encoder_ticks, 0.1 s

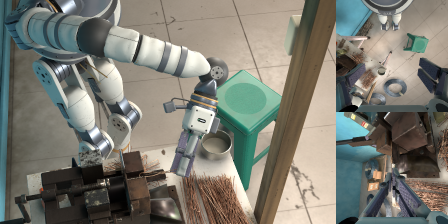R joints 136 8 40 61 -87 -91 2, 566 -295 953, 17 -75 -64, -51 49 -71, 0. L joints 163 13 86 78 -36 -108 72, 280 26 1160, 0 0 -100, 0 100 0, 120. Torso joints 409. Camera 952 -893 2021, -37 52 -77, 81 59 1
3594,2135,2500,2740,1063,1008,2074,0,3907,2193,3026,2931,1638,814,2870,120,409

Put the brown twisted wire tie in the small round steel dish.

3561,2072,2510,2615,1082,989,2014,0,3907,2194,3026,2932,1638,814,2870,120,409
